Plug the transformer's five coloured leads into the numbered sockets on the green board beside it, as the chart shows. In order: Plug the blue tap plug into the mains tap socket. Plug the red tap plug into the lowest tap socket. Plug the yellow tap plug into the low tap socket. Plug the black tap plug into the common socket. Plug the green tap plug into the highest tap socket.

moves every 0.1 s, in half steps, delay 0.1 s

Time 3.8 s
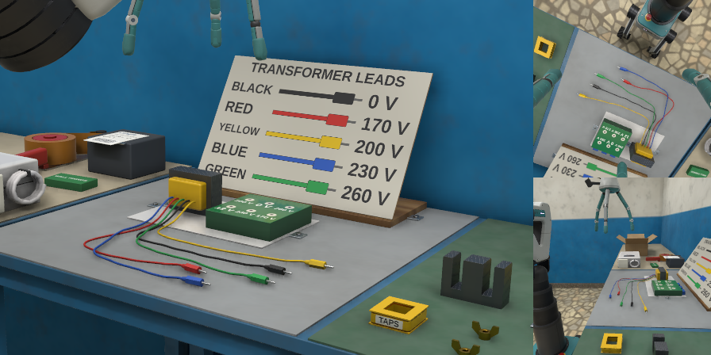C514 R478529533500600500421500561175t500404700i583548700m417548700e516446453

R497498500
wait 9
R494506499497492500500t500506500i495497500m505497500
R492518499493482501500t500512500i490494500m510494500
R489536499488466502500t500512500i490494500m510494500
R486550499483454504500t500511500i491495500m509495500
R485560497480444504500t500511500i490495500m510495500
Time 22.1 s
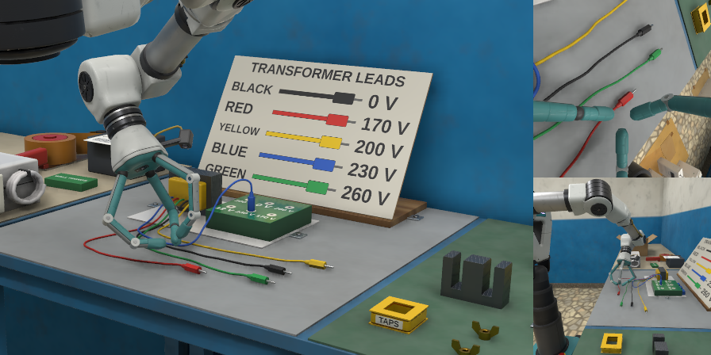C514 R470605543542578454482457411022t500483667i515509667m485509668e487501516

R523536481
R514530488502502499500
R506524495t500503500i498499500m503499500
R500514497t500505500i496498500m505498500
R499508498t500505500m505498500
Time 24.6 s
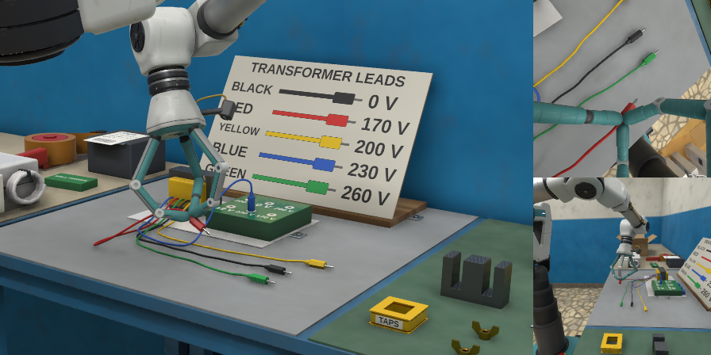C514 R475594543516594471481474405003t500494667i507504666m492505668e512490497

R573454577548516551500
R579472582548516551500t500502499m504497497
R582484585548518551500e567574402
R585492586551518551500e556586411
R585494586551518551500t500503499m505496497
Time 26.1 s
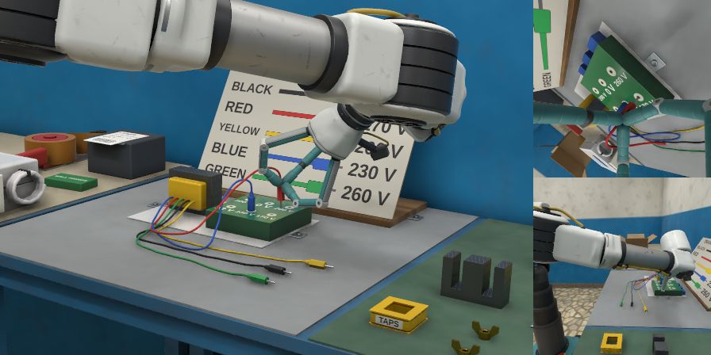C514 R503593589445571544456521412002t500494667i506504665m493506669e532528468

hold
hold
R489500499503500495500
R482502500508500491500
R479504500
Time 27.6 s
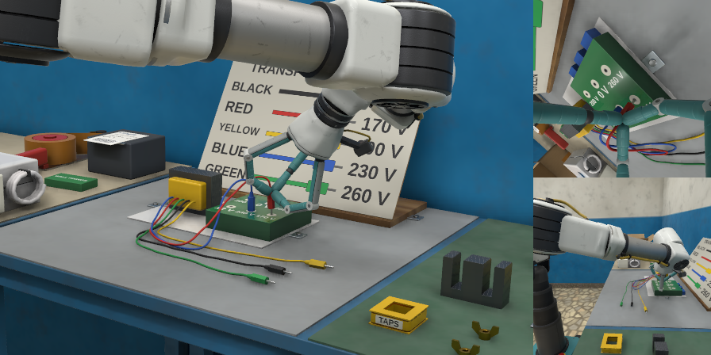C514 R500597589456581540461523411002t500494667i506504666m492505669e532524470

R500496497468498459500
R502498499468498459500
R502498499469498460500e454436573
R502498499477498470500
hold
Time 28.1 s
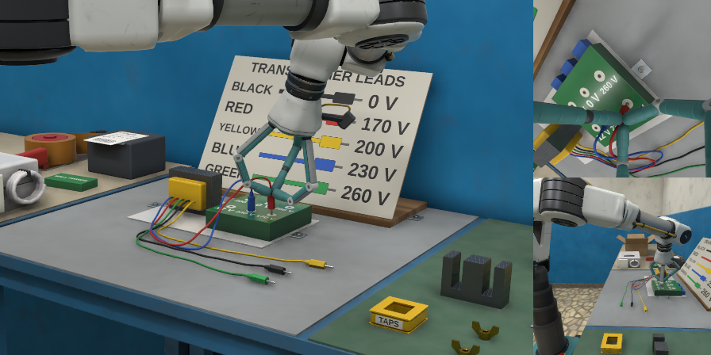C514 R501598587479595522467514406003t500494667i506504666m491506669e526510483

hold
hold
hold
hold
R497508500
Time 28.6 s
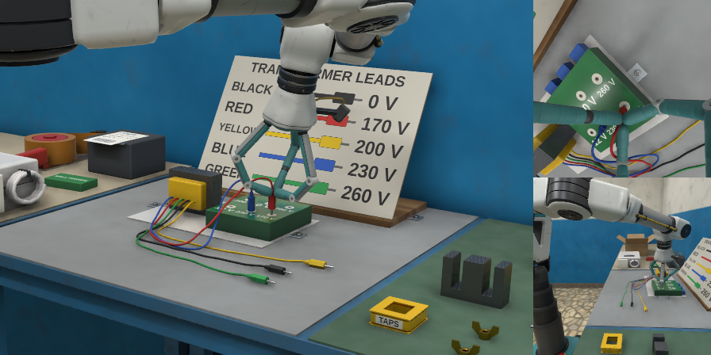C514 R502598587485597518468512406003t500494667i506504666m491506669e523506487

R497518500i499499499
R497526500t500504498m507496496
R497530500
R497526500
R499526498
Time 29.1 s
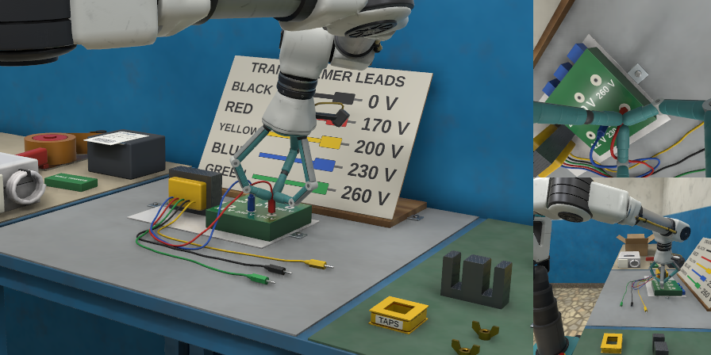C514 R502600587484597518468512406003t500495666i506504666m491507667e523507488

hold
hold
R497508497
R497500497
R497496497
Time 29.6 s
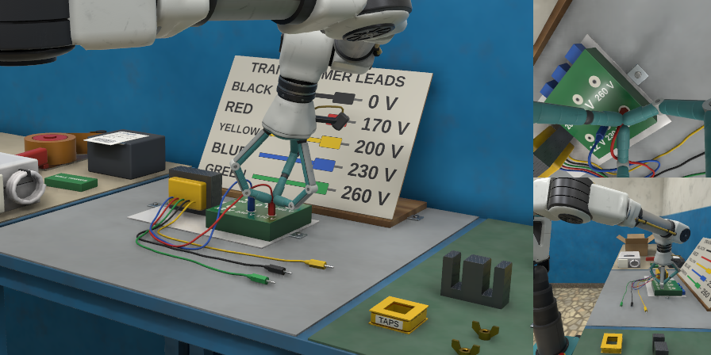C514 R502601587484597518468512406003t500495666i506504666m491507667e522508488

R497494497
hold
hold
Rt500503499m506496497
hold
hold
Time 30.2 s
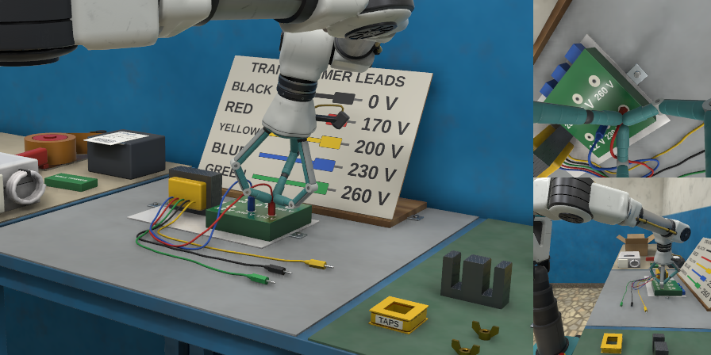C514 R502600587485597518469512406003t500494667i506503666m491506669e523507488

R497496500501500502500t500501499i501500500m505497497
Rt500496500i504502501m500499498
R497498500t500491501i508504502m496502499
Rt500490501i508505502m494503499
Rt500493500i505503501
hold
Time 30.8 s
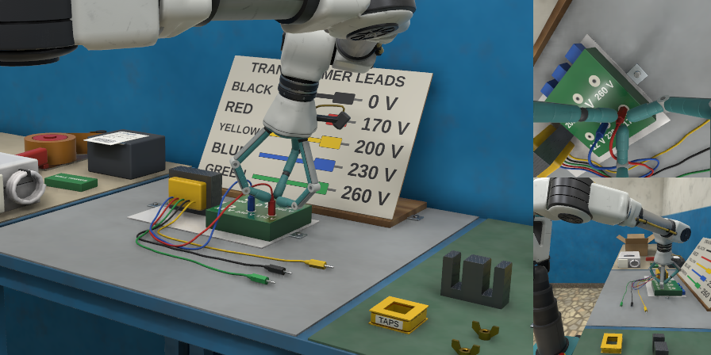C514 R502600587484597518468512406016t500485668i513507667m488507668e523508487

hold
hold
R499488496
R505470491
R512448477491498492500
R518432459475492479500
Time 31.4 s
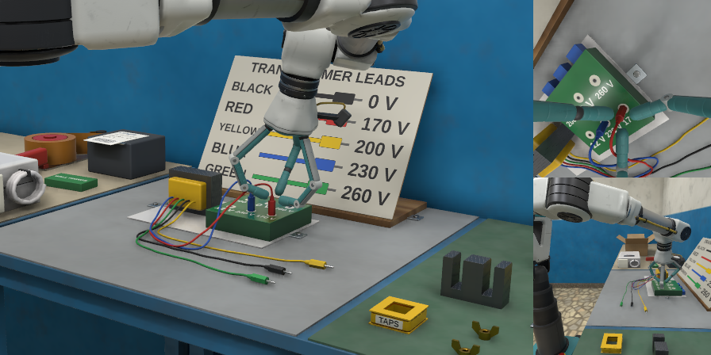C514 R503598586484597518468512406021t500483667i515508668m485509668e523507487

R520432436459488467500
R519444416450484459500
R516468401444482455500
R513496390440482453500
R511524394440482453500e441482560
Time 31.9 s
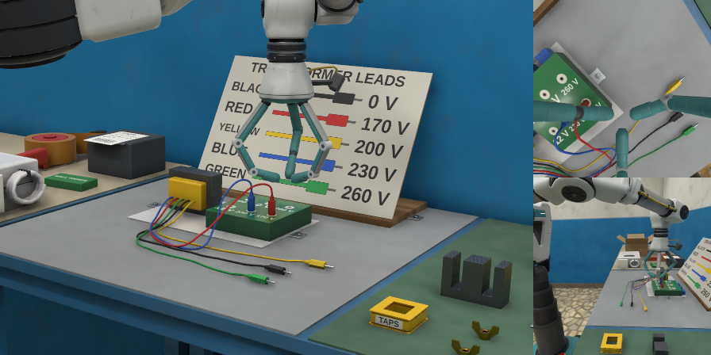C514 R508589570506599491478493403021t500483667i515508668m485509668e519494491

R507550405440482453500e430508572
R505566425444484455500e427540574
R502572449451486460500e425570576
R500566472463488468500e438578560
R498554486476492481500
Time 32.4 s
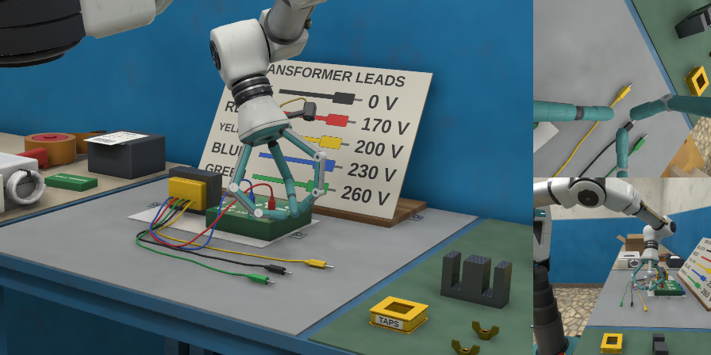C514 R512598553536584459481463409021t500483667i515508668m485509668e506496503

R498538494
hold
hold
hold
hold
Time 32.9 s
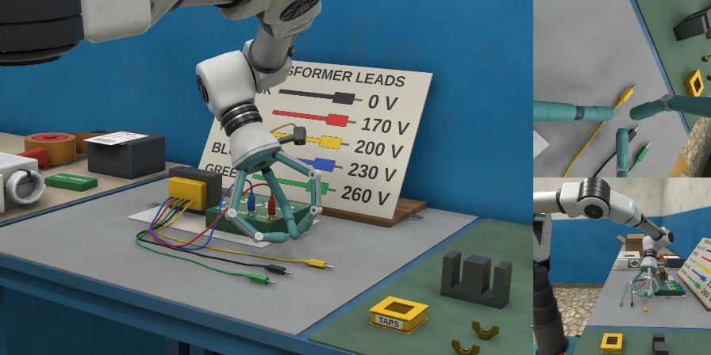C514 R513604551542578454481458411021t500483667i515508668m485509668e501504508

R503502495
R512506490499498498500
R521516482
R530524477499496498500
R528530477500496500500e523522484
R521534482500494500500e523532481
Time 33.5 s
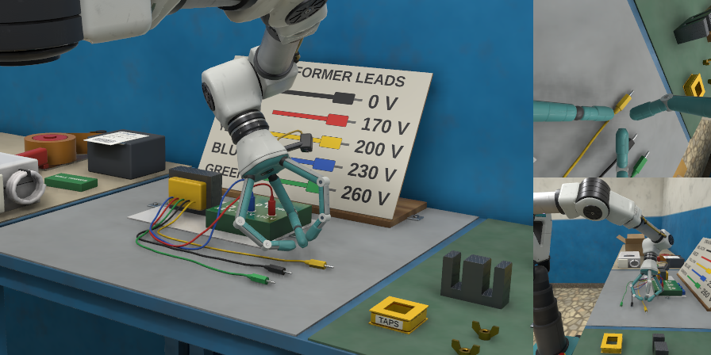C514 R516607549543578454482457411021t500483667i515508668m485509668e502505507

R512530490e514534488
R505522496t500503500i497499500m502498500
R499514498t500505500i495497500m504497500
Rt500505500m504498500
R497504500t500504501i496497500m505498500
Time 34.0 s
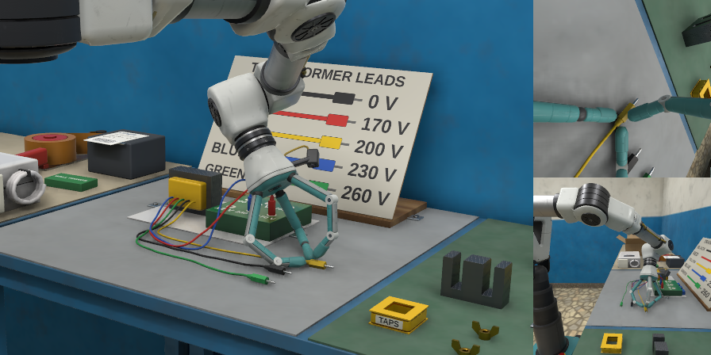C514 R519612547544578455484457411013t500487667i511507668m488507668e505510505

R499504498t500504501i496497500m505498500
R499504498t500504501i499500500m504497500
Rt500505500m499500500
R499506498t500505500
R499506498t500501499i497498499m503498498
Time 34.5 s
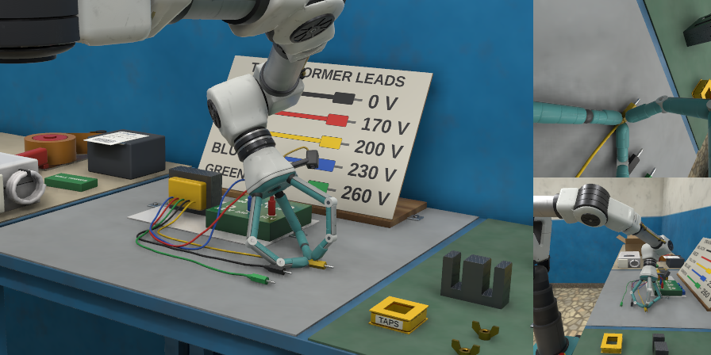C514 R519613547544578455484457411006t500494668i510506667m491506668e505510505

R497506497t500502498i495496498m506496497
hold
Rm505496498
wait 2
R499492498
R499478498501500502500
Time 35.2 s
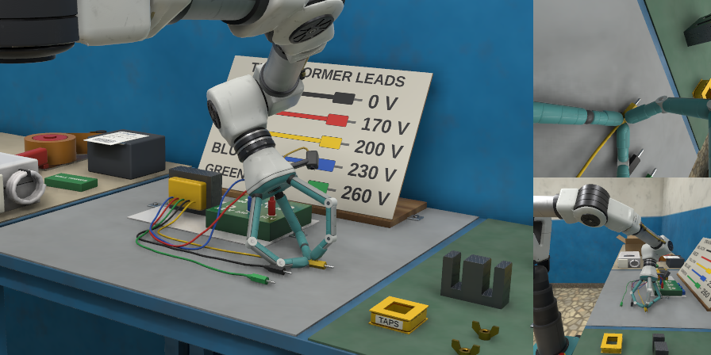C514 R519613547544578455484457411005t500494667i509505666m492506667e505510505

R497456497506502508500
R497430500514506514500i498499500
R497408503525510526500t500502499m504497498
R495394512535514539500
R490390529541518546500i498499500m505497497
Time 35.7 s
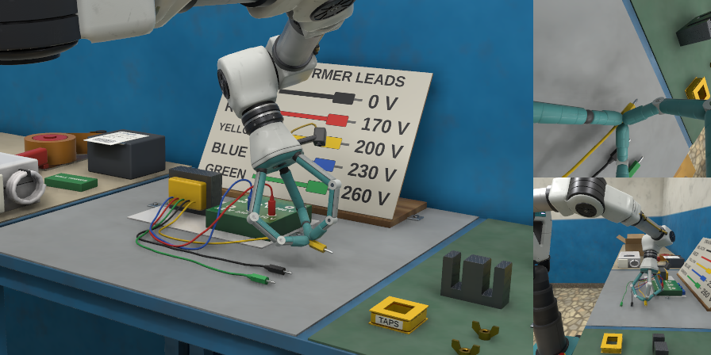C514 R518603548536585461485463408003t500494667i507503666m492505668e511503500

R484394550545518551500t500503498
R479412575546520552500
R476432596548518554500m505496497
R473456611548520554500
R471474618548520554500
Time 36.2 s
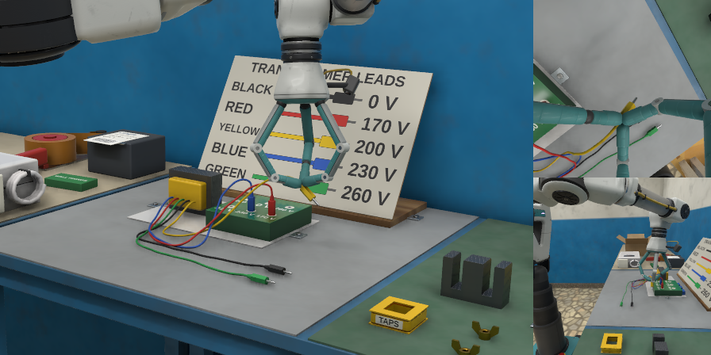C514 R513587562500599487482487402001t500494667i506503666m492505668e524497485

R471488621548520554500
R469492622549520553500
R469496622549520553500
R468502621549520553500
R463512617549520553500
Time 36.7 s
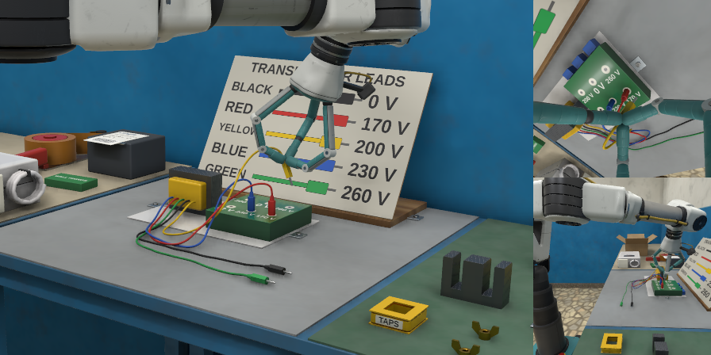C514 R505584588465592519470509405001t500494667i505503666m492505669e525510484

R457524611547518550500
R453542594535514536500
R454554573
R459554547
R468544527t500503499
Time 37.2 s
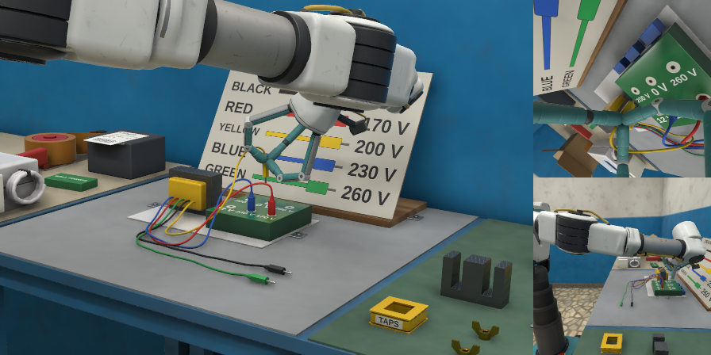C514 R496589609446572543458521412001t500494667i505503666m493505669e519528488

R481528511t500502499m504497497
hold
R496504498502502499500
R496500498
hold
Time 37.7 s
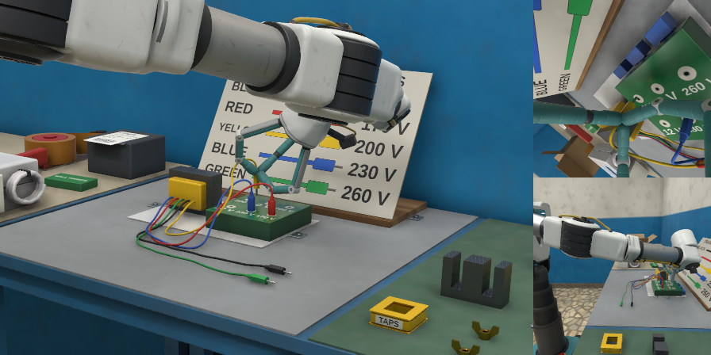C514 R493594611446572544457522412001t500494667i505503666m493506669e516532491

R496498498500500500500
hold
R489498499500500497500
R482498497
R480500498
R483504498
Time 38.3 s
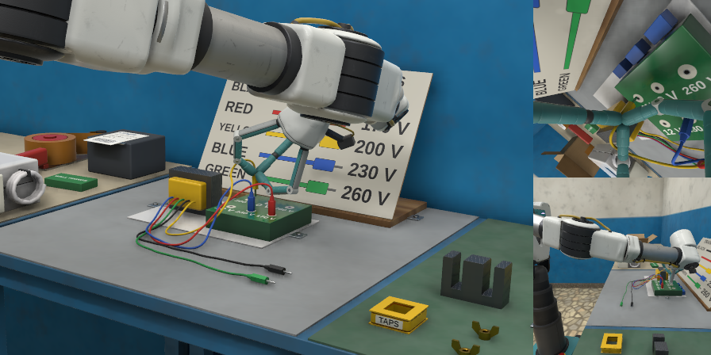C514 R492594611447572545457522413001t500494667i505503666m493506669e517532490

R487506500
R488508502
hold
R494504499499498496500
R496502498491498486500
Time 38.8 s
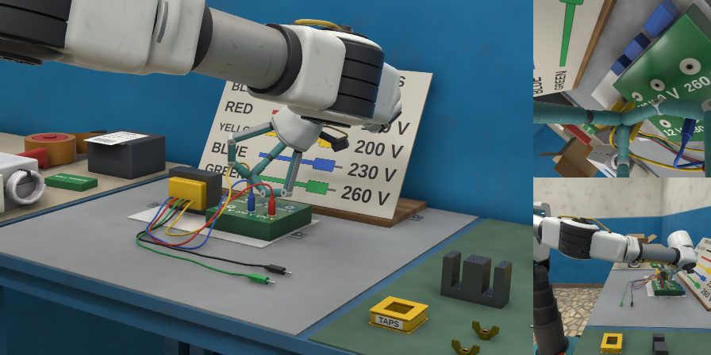C514 R490596611447572545457522413001t500494667i505503666m493506669e516533490

R497500497484498474500
R499496498477498467500
R499496498474498462500
R499496498472496461500
R500496497471496459500
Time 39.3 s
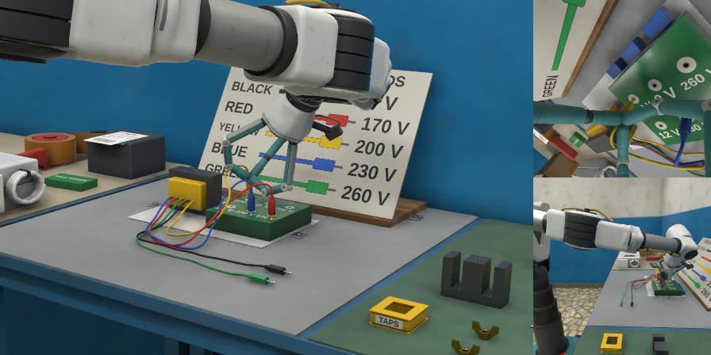C514 R490597611458583536461520410002t500494667i506503666m492505668e514526495

R500496497471496459500
R500496497472496461500
R500498497480498470500
hold
R500498497
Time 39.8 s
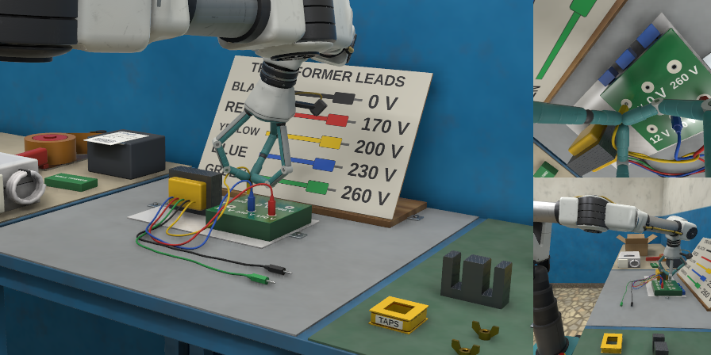C514 R492597609480596519468512406002t500494667i505503666m492506668e503516506

hold
hold
hold
R496508498
R496518498
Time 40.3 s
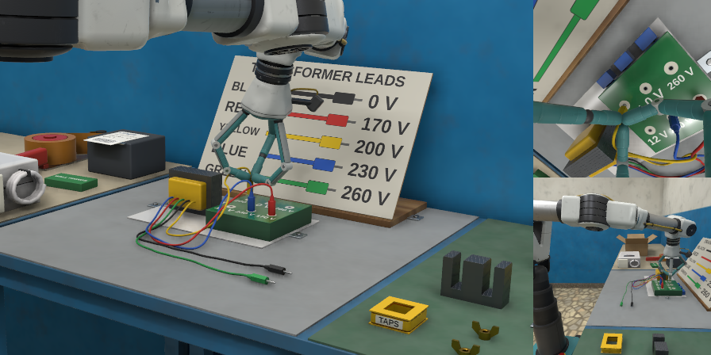C514 R493597609483597517468512406002t500494667i505503666m491506668e502515507

R496526498
R499530498
R497526500
R499526498
Rt500503500m506495498
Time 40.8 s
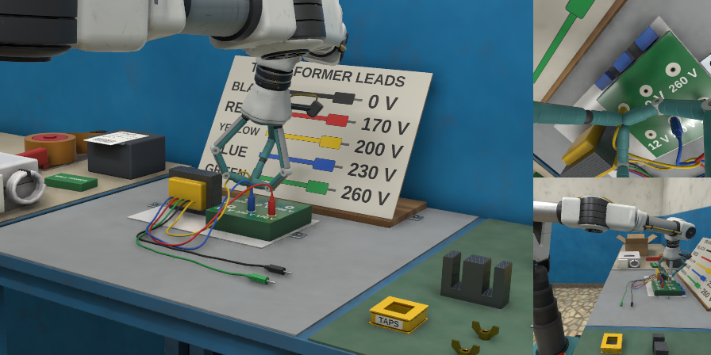C514 R493600609483597518468512406003t500494666i505503666m491506667e501516507

hold
R497506497
R497498497
R497494497
R496492498
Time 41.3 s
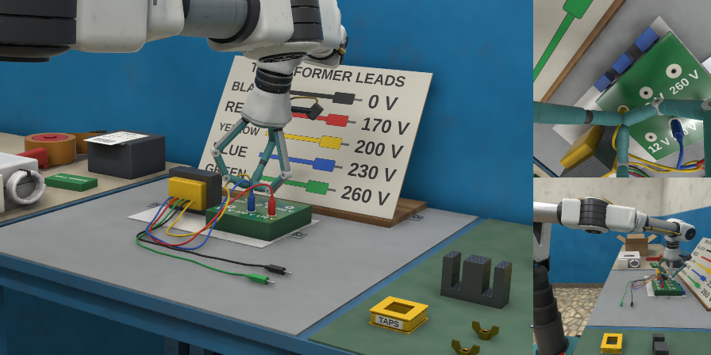C514 R493601609484597518468512406003t500494667i505503666m491506668e501517508

hold
hold
Rm505496497
hold
hold
hold
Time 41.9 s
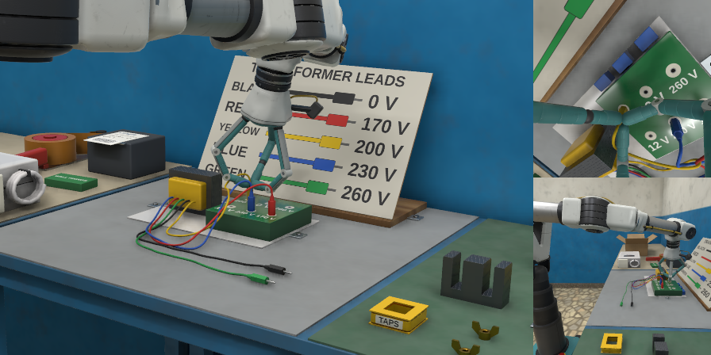C514 R493600609483597517468512406002t500494667i505503666m491506669e501516508

hold
R497496497
hold
hold
R496496498
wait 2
Rt500502499i501500500m504497497
Rt500497500i504502501m500499498
Rt500491500i508505501m496502498
Rt500490500i508505501m494503499
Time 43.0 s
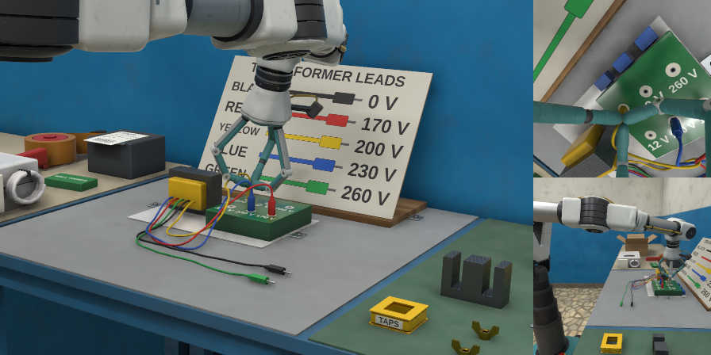C514 R493600609483597517468512406005t500492668i508504667m491505668e502516507

R497498497t500492500m494503500
Rt500497500m495502500
Rm497502500
hold
R499488496
R504470489
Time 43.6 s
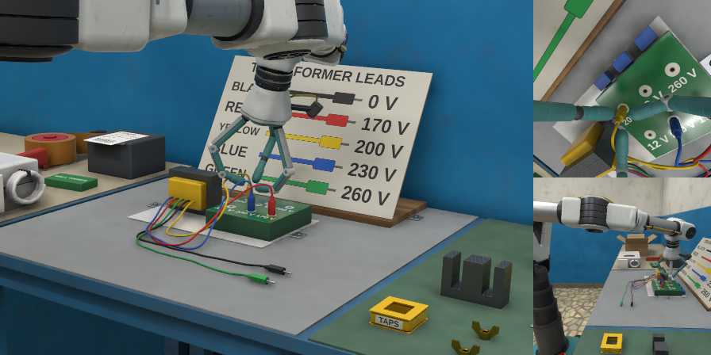C514 R493600609483597518468512406023t500482668i515509668m484509667e502516507

R511446470495498494500m500500501
R518422441486494486500m501499500e530430483
R514422408472488476500
R508440379463484468500
R498470358456480463500
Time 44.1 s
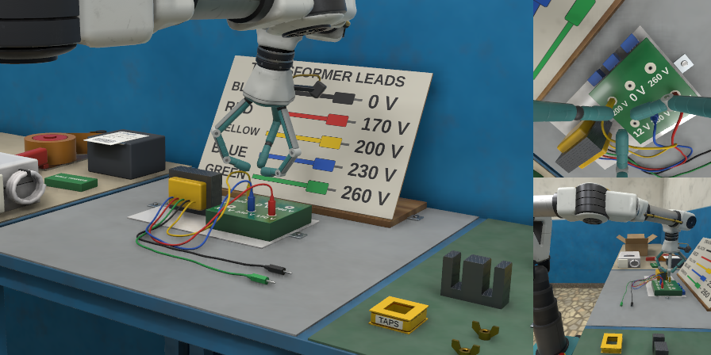C514 R496590602489599512471508405022t500482668i515509668m484509667e507507504

R494492346451480460500
R490506342450480459500
R489510340448480457500
R488520343448480457500
R490536347448480457500
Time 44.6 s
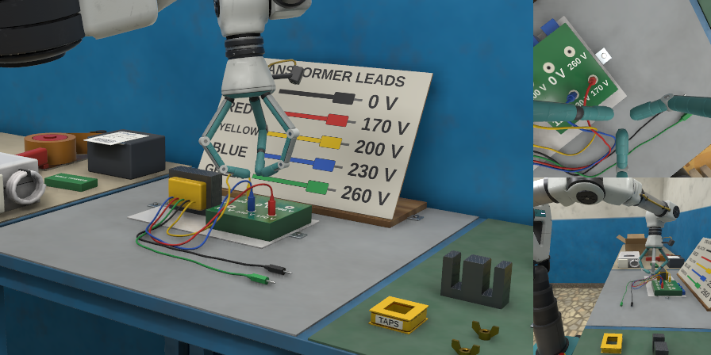C514 R497588571515597483483485403022t500482668i515509668m484509667e509493500

R489556368451480460500
R490576404458482465500
R492580441467486473500e449552548
R494570471e460552539
R497548487e477536522
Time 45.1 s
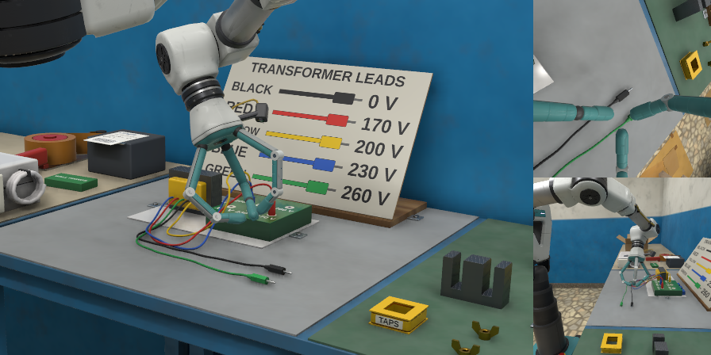C514 R497598546542581460488461409022t500482668i515509668m484509667e503495506

hold
R497510497
hold
hold
hold
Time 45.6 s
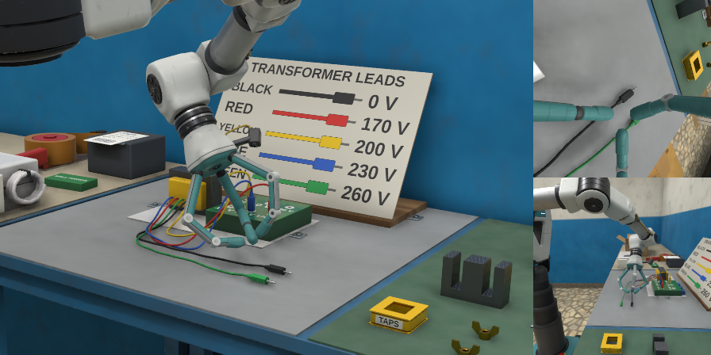C514 R498604544545578457488457410022t500482668i515509668m484509667e500500508

hold
hold
hold
R498498501
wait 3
R503502495
R512508490
R524516482
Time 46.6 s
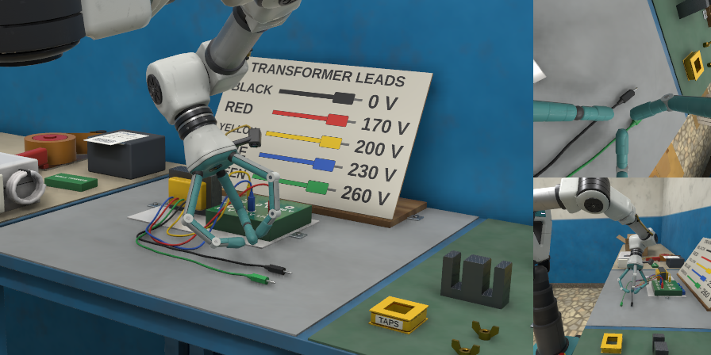C514 R498604544545578457488457410022t500482668i515509668m484509667e500500508

R533526477500498500500
R533532477
R526534481
R514530488
R506524495t500503500i498499500m502499500e506526498
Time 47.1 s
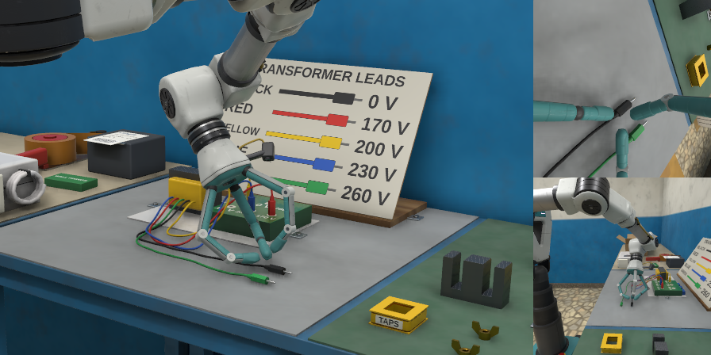C514 R503609541545578457489457410022t500482668i515509668m484509667e504502506

R500516497t500505500i496497500m504498500e503524500
Rt500505500i496497500m504498500
R496504498t500504500i496497500m504498500
R497504500t500504501i495498500m504498500
R497504500t500504501i499500500m504498500
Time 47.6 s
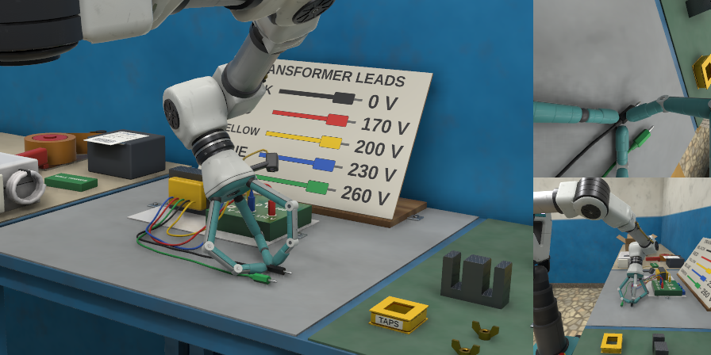C514 R505612540545578457489457410011t500489667i511506667m489507667e505505505

R497506500t500505500m504497500
Rt500501499i498497499m501499499
R499506498t500502498i495496498m504496497
Rt500502498
hold
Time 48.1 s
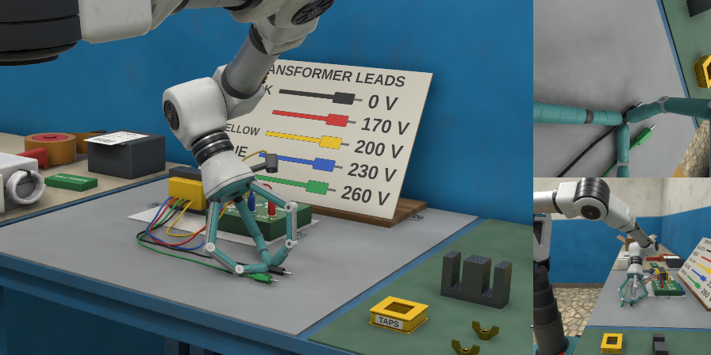C514 R504613540545578457489457410007t500493667i510507667m491506668e505505505

hold
R499494498
R499480498
R497456500507502505500
R497432500514506514500m505497498
R498408504526512528500t500501500i499499500m504498498
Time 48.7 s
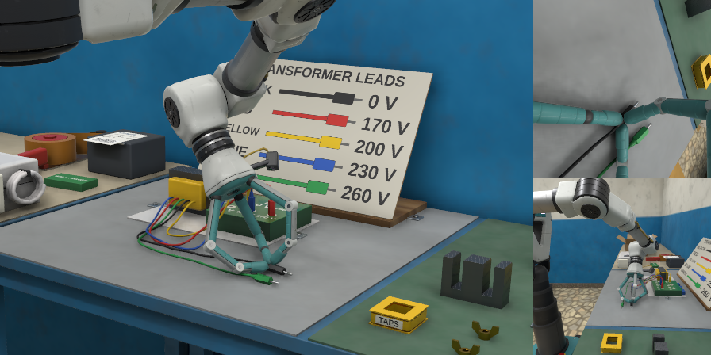C514 R504611540545579458489458410005t500493666i507505666m490506668e506504505

R502394512533516540500
R504388530540520548500t500502499m504497497
R508394550544520552500t500503498i498499499
R512412576545522554500
R516434597546522555500m504497498
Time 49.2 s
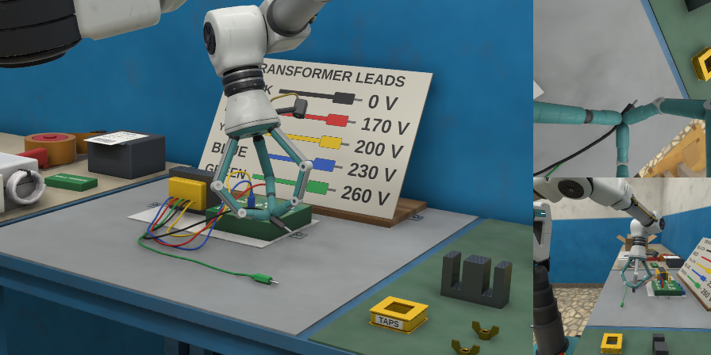C514 R503593545520594473488475404004t500493667i507504666m491506668e521492487

R518458612546522555500i499499500m503497498
R518476621548522554500m504497498
R519486622548522554500
R520492624548522554500
R520496624548522554500i498499499
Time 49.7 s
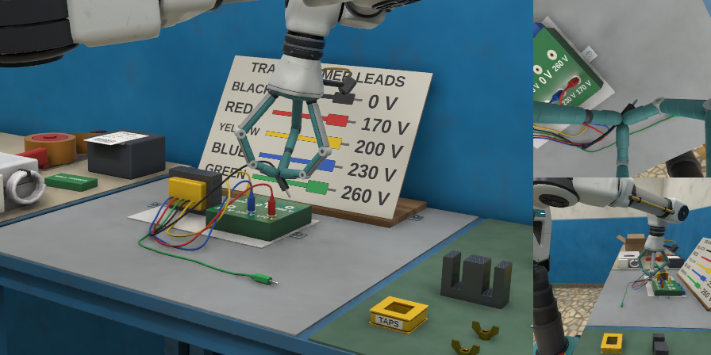C514 R504585568481598503479499402003t500493667i507504666m492505668e529500478

R517500624548522554500
R512510623548522551500
R504522617545522548500
R492540600535518536500
R480556579
